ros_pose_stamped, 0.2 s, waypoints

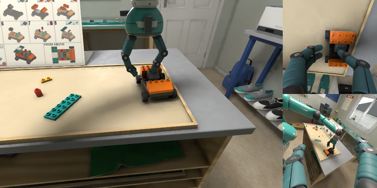R 289 -242 408, 45 86 -23, 84 -33 43, 126, tips 0 -75 146, 12 74 147, -12 74 147. L 548 33 77, 0 0 -100, 28 -96 0, 39, tips 0 29 146, 12 -27 146, -12 -27 147. Base. Head 5 35. Camera 195 8 240, 81 7 -58, 9 -100 0
right_pose: {position: {x: 0.2893, y: -0.2419, z: 0.4079}, orientation: {x: -0.563, y: -0.547, z: -0.589, w: 0.191}}
right_gripper: {position: 0.1261}
right_thumb: {thumb_x: 0.0000, thumb_y: -0.0749, thumb_z: 0.1456}
right_index: {index_x: 0.0115, index_y: 0.0736, index_z: 0.1467}
right_middle: {middle_x: -0.0115, middle_y: 0.0736, middle_z: 0.1467}
left_pose: {position: {x: 0.5479, y: 0.0326, z: 0.0765}, orientation: {x: -0.990, y: -0.139, z: -0.001, w: 0.001}}
left_gripper: {position: 0.0388}
left_thumb: {thumb_x: 0.0000, thumb_y: 0.0288, thumb_z: 0.1455}
left_index: {index_x: 0.0115, index_y: -0.0269, index_z: 0.1464}
left_middle: {middle_x: -0.0115, middle_y: -0.0272, middle_z: 0.1465}
base: {forward: 0.0000, left: 0.0000, turn_left: 0.000}
head: {pan: 0.090, tilt: 0.619}

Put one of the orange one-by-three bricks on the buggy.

right_pose: {position: {x: 0.2890, y: -0.2410, z: 0.4068}, orientation: {x: -0.564, y: -0.546, z: -0.590, w: 0.190}}
left_pose: {position: {x: 0.5479, y: 0.0326, z: 0.0845}, orientation: {x: -0.990, y: -0.139, z: 0.000, w: 0.001}}
left_gripper: {position: 0.0394}
left_thumb: {thumb_x: 0.0000, thumb_y: 0.0285, thumb_z: 0.1454}
left_index: {index_x: 0.0115, index_y: -0.0272, index_z: 0.1464}
left_middle: {middle_x: -0.0115, middle_y: -0.0276, middle_z: 0.1466}
base: {forward: 0.0002, left: -0.0004, turn_left: 0.000}
